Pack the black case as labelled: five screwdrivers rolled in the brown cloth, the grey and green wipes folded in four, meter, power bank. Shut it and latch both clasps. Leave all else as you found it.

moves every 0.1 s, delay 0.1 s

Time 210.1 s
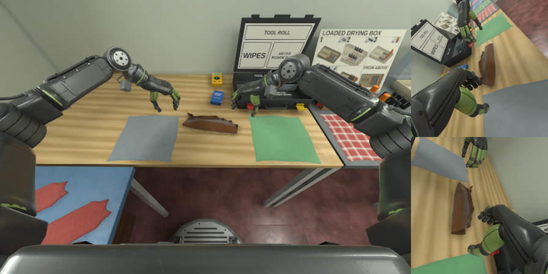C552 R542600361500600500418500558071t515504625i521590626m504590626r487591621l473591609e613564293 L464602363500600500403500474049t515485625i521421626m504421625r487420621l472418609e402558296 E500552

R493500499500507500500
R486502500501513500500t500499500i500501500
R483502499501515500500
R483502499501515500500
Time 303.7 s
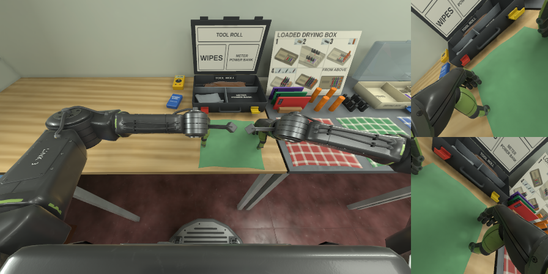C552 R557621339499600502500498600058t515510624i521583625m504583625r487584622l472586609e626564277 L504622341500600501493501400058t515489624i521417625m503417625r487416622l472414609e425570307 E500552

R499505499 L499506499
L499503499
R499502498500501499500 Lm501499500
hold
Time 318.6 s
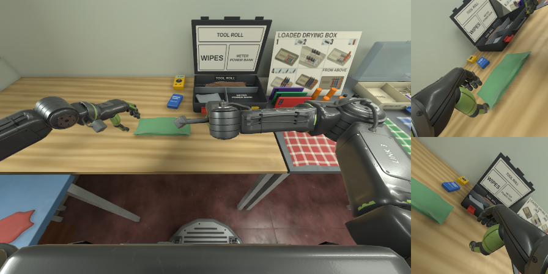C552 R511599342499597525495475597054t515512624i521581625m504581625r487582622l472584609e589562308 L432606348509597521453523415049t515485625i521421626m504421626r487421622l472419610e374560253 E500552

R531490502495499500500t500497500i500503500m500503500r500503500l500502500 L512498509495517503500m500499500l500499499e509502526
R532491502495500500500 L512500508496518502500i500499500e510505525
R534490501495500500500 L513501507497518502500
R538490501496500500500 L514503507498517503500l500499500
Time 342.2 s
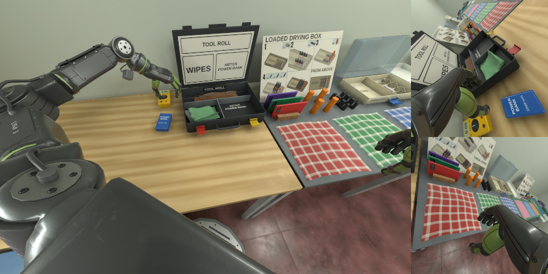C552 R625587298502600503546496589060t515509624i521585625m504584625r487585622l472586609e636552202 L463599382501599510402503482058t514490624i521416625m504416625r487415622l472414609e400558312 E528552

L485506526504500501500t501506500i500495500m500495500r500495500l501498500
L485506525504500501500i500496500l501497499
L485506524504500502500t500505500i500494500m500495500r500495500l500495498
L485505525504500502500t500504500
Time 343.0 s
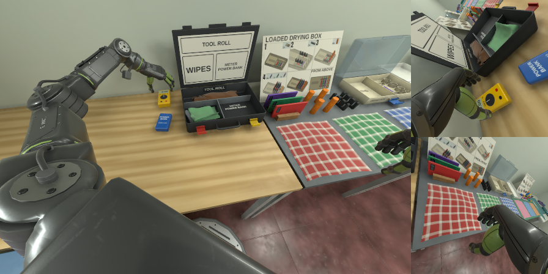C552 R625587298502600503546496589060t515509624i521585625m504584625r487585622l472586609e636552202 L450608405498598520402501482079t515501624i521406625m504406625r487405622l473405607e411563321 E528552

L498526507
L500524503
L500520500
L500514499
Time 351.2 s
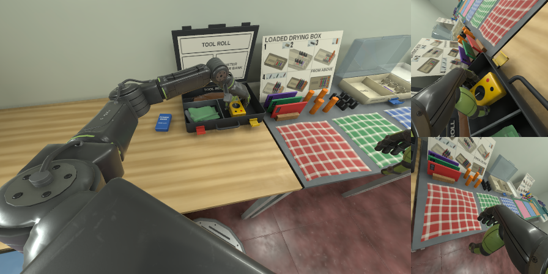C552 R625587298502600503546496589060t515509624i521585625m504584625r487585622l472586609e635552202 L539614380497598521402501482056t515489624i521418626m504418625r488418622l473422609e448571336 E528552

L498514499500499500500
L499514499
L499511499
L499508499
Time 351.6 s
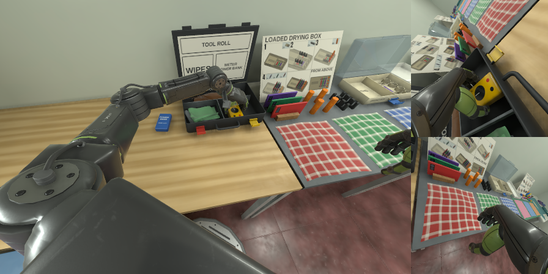C552 R625587298502600503546496589060t515509624i521585625m504584625r487585622l472586609e635552201 L538620380497598520402501481056t515489624i521418626m504418625r488418622l473422609e448574335 E528552

L499504499
L499501499
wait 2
Lt500486499i500508499m500504499r500502500
L500499500t501500500i500501500m500501500r500501500
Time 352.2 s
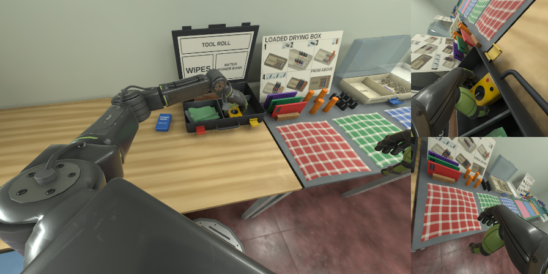C552 R625587298502600503546496589060t515509624i521585625m504584625r487585622l472586609e635552202 L538622380497598521402501482057t515490624i521418625m504418625r488418622l473422609e448575335 E528552

Lt500502500i500498500m500498500r500498500l500498500
Lt500504500i500496500m500496500r500495500l500495500
Lt500505500i500493500m500493500r500493500l500489500
L499499499t500504500m500495500r500495500l500492500
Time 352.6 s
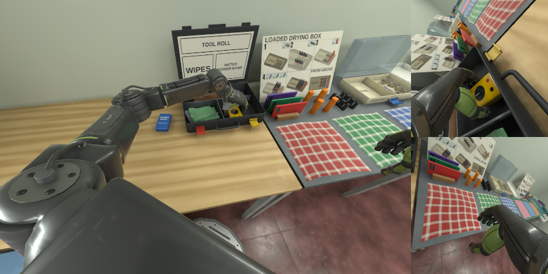C552 R625587298502600503546497589060t515509624i521585625m504584625r487585622l472586609e635552202 L538622380497598521402501482063t515493624i521416625m504415625r488414622l472419610e448575335 E528552

Lt500501500i500497500m500498500r500498500l501495500
Ll500497499
L499497500
L499496500t500499500
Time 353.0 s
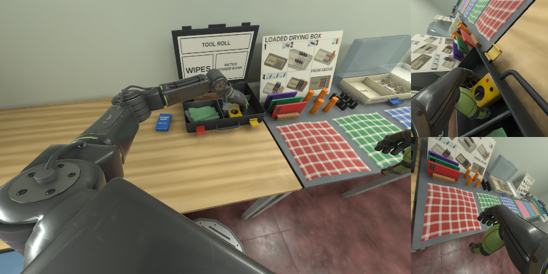C552 R625587298502600503546496589060t515509624i521585625m504584625r487585622l472586609e635552202 L538622380497598521402501482069t515496624i521411625m504412625r488411622l473411609e448575334 E528552

hold
L499498499
hold
hold
L499481499
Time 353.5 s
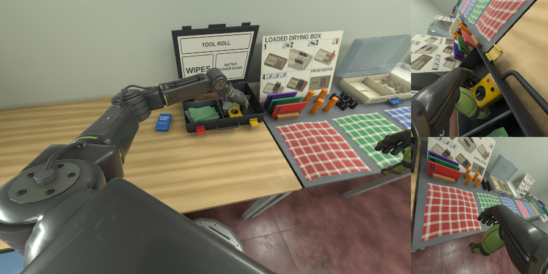C552 R625587298502600503546496589060t515509624i521585625m504584625r487585622l472586609e635552202 L538621380497598521402501482069t515495624i521411625m504412625r488411622l473412609e448574335 E528552

L499462499
L495455499e497479505
L489460497500499500500t500502500i500499500m500498500r500498500l500496499e491480503
L481471496499493499500
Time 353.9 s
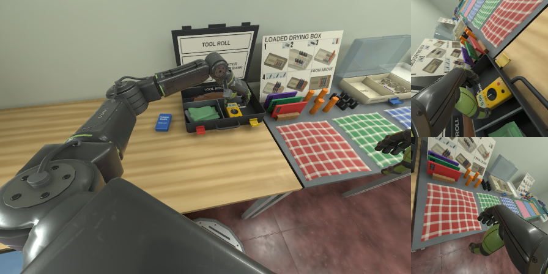C552 R625587298502600503546497589060t515509624i521585625m504584625r487585622l472586609e635552202 L537606379497598521402501481069t515495624i521411625m504412625r488411622l473411609e447569336 E528552

L474481496498487499500t500503500i500497500m500496500r500496500l500495498
L467490496497484499500
L463494495497483499500t500504500i500496500m500496500r500496500l500496499
L461496494498483499500
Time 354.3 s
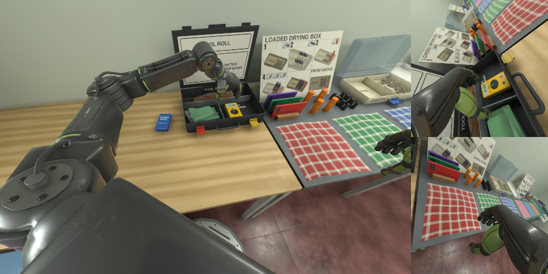C552 R625587298502600503546496589060t515509624i521585625m504584625r487585622l472586609e635552202 L525599377495598517407502462075t515498624i521408625m504408625r488407622l473406607e437565335 E528552

L461495494498483498500t500504500i500496500m500496500r500496500l500497499
L461495494497483498500t500503500
L461496494497483499500t500504500i500496500m500496500r500496500l499496498
L461496495498483499500r500498500
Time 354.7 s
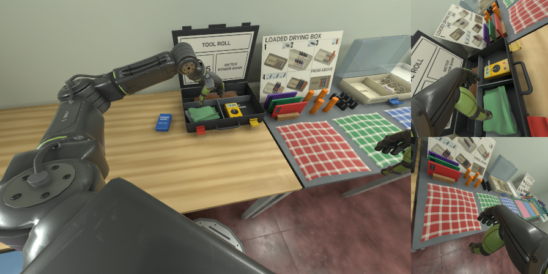C552 R625587298502600503546496589060t515509624i521585625m504584625r487585622l472586609e635552202 L508598375494599512421503439083t515502624i521404626m504404625r487403622l473403606e423563329 E528552

L461496495497483499500t500504500i500496500m500496500r500497500l500497499
L461497494497483499500
L462498494498483499500t500503500i500497500m500497500r500497500l500498499
L464500494498483498500
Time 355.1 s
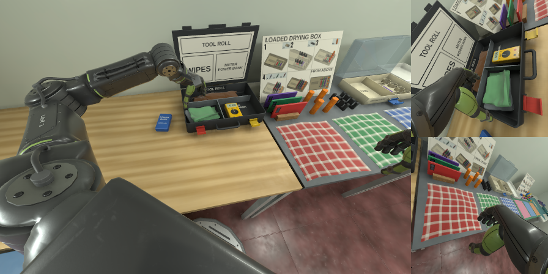C552 R625587298502600503546496589060t515509624i521585625m504584625r487585622l472586609e635552202 L491596372493600507439502420092t515507624i521400625m503400625r487400622l472401605e411561322 E528552

L465502494498483498500t500502500i500498500m501497500r500497500l500497498
L466504495499483498500
L466505495499483498500t500502499i500498499m500497500r500497500l500496498
L466505495499483498500l499496498
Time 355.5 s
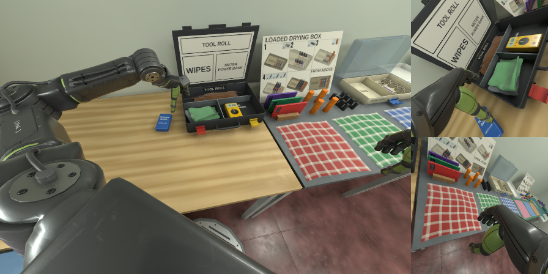C552 R625587298502600503546496589060t515509624i521585625m504584625r487585622l472586609e635552202 L476598370496600504462502407096t515509624i521398625m504397625r487397622l473401605e401558313 E528552

L466506494499483498500t500503499i500496499m500497500r500497500l499495497
L468507495499483498500m500498500
L472509495499484498500
L478515496499489498500
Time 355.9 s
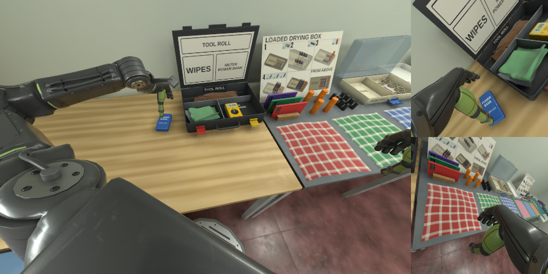C552 R625587298502600503546496589060t515509624i521585625m504584625r487585622l472586609e636552202 L462601368499600502488501401096t515512623i521396625m504394625r487394622l473398604e393554304 E528552

L484522497500494499500
L491524499500497500500
L497523499
L500518499
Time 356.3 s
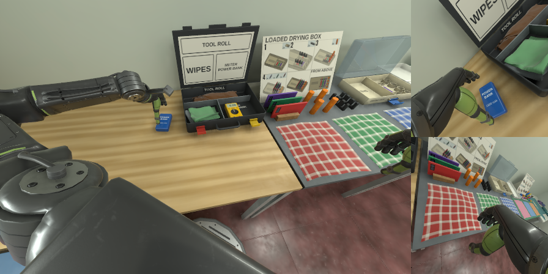C552 R625587298502600503546496589060t515509624i521585625m504584625r487585622l472586609e636552202 L456611367500600501497501400096t515512623i521396625m504394625r487393622l473399604e391552300 E528552

L501512499
L500505500
hold
L500499499
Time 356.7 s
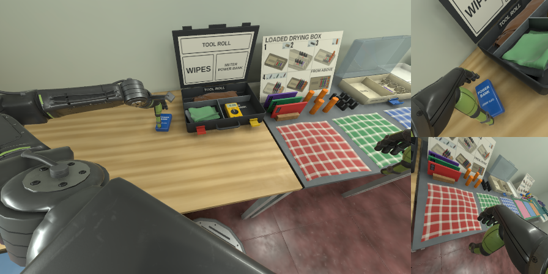C552 R625587298502600503546496589060t515509624i521585625m504584625r487585622l472586609e636552202 L456616367500600501496501400096t515512623i521396625m504394625r487393622l473399604e391553300 E528552

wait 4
L501499499
hold
L501499500
hold
hold
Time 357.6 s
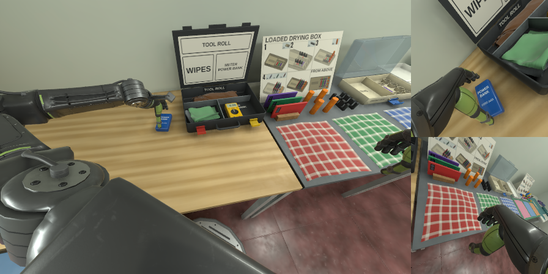C552 R625587298502600503546496589060t515509624i521585625m504584625r487585622l472586609e636552202 L456616367500600501496501400096t515512623i521396625m504394625r487393622l473399604e391553301 E528552

hold
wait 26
L500503499
L499508498
L499509498
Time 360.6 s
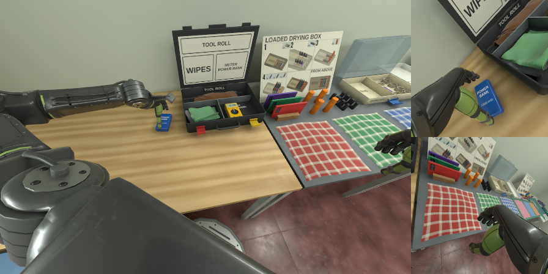C552 R625587298502600503546496589060t515509624i521585625m504584625r487585622l472586609e636552202 L456617367500600501496501400096t515512623i521396625m504394625r487393622l473399604e391553301 E528552

L499508499
L500508500
L500509499
L500509499
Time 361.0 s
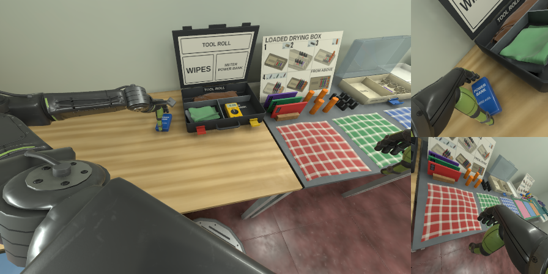C552 R625587298502600503546496589060t515509624i521585625m504584625r487585622l472586609e636552202 L456621366500600501496501400096t515513623i521396625m504394625r487393622l473399604e392554301 E528552

L500507500
L500504500
hold
L500501499t501497501i499499500
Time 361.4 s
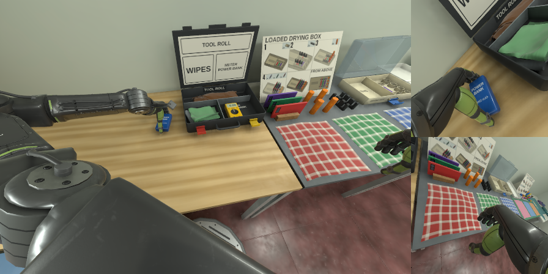C552 R625587298502600503546496589060t515509624i521585625m504584625r487585622l472586609e636552202 L456623367500600501496501400096t515514622i521394624m504394625r487393622l473399604e392555302 E528552

Lt501496501
Lt501492503r500505500l499500500
Lt500489503i500504501m500501500r500506500l499501501
L500499499t499486504i500508503m500503501
Lt499478504i500514504m500506501
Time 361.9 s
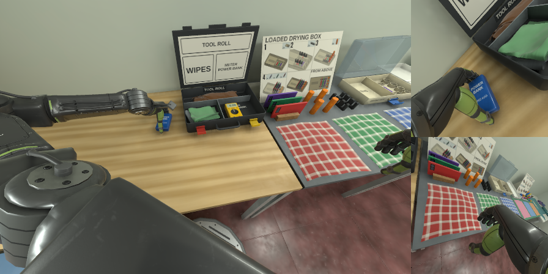C552 R625587298502600503546496589060t515509624i521585625m504584625r487585622l472586609e636552202 L456624366500600501496501400096t515511623i521393624m504394625r487397622l472400605e392555302 E528552

Lt500470504i500518505m500507501r500505501
L500499500
Lt500471503
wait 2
L500496499
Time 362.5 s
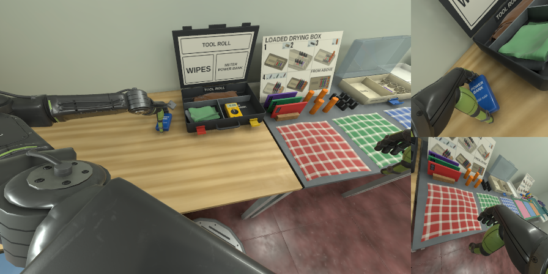C552 R625587298502600503546496589060t515509624i521585625m504584625r487585622l472586609e636552202 L456623366500600501496501400096t515509624i521393624m504397626r487397622l472400605e392555302 E528552

L500492499
L500490500
L500490500
L500492499
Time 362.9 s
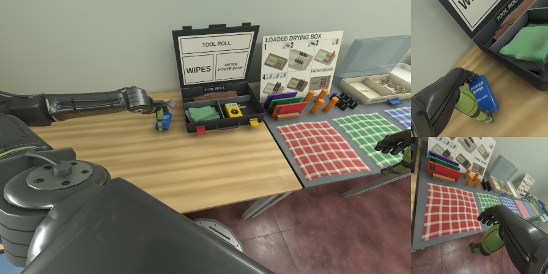C552 R625587298502600503546496589060t515509624i521585625m504584625r487585622l472586609e636552202 L456621366500600501496501400096t515509624i521394624m504397626r487397622l472400605e392554301 E528552

hold
hold
Lt499472503i500519504r501506501
hold
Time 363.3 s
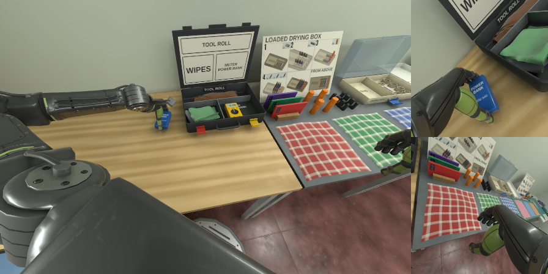C552 R625587298502600503546496589060t515509624i521585625m504584625r487585622l472586609e636552202 L456620366500600501496501400096t515509624i521394624m504397626r487397622l472400605e391554301 E528552

L501493499
L502487499
L502480500
L503475500
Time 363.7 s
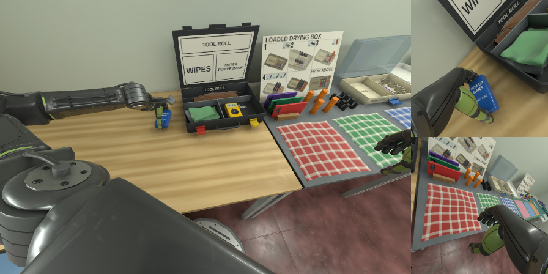C552 R625587298502600503546496589060t515509624i521585625m504584625r487585622l472586609e636552202 L456617366500600501496501400096t514509624i521396624m504396626r488397622l472400605e391553301 E528552

L509470500
L516470501
L526479504500498500500
L535490506500497500500e523514531
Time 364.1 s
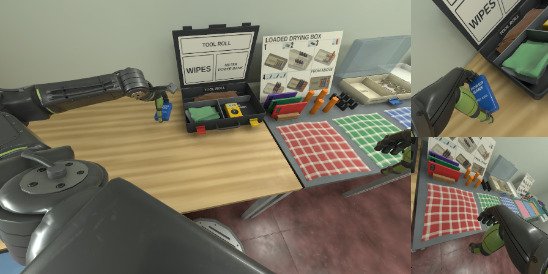C552 R625587298502600503546496589060t515509624i521585625m504584625r487585622l472586609e636552202 L460606367500600501496501400096t514509624i521396624m504396626r488397622l472400605e393554303 E528552

L539496507500498500500
L539497507500498500500
L538498506500497500500
L538497505500497500500
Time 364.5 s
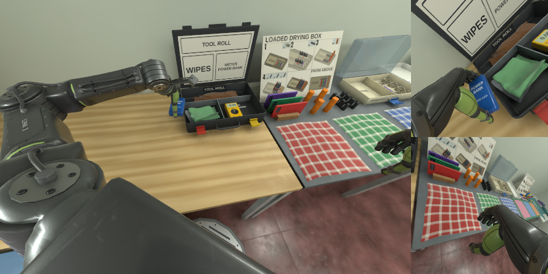C552 R625587298502600503546497589060t515509624i521585625m504584625r487585622l472586609e635552202 L476603370500600501500501400096t514509624i521396624m504396626r488397622l472400605e404560316 E528552

L538498505501498500500t500473503i500516504r500507502
L539498506501498500500
L539498506500497500500
L538498506
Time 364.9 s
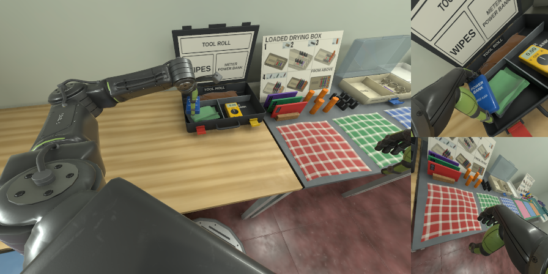C552 R625587298502600503546496589060t515509624i521585625m504584625r487585622l472586609e635552202 L493603373500600501505501400096t514509624i521395624m504396626r488397622l472400605e420565327 E528552

L538498506500498500500i500518504r500506501e539501515
L538497506501497500500e539499513
L538498506501497500500
L537498506500498500500
